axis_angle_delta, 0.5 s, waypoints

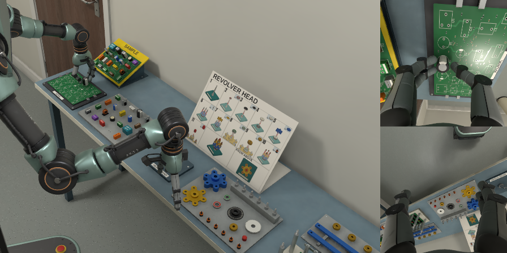R 509 -357 244, 0 0 -100, 0 100 0, 126, tips 0 -75 146, 12 74 147, -12 74 147. L 369 568 34, 2 1 -100, -90 -44 -2, 26, tips 0 22 146, 12 -21 147, -12 -21 147. Base. Camera 229 -1244 1245, 27 72 -64, 95 -30 6

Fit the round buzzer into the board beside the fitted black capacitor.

right position: 0.0 0.0 0.0; rotation: 0.46 -0.89 -0.02 0.1
left position: 0.4 -1.5 2.8; rotation: 0.01 0.01 1.00 3.4; gripper: 2.7; thumb: 0.0 0.0 0.0; index: 0.0 0.0 0.0; middle: 0.0 0.0 0.0
base: 0.0 0.0 0.0
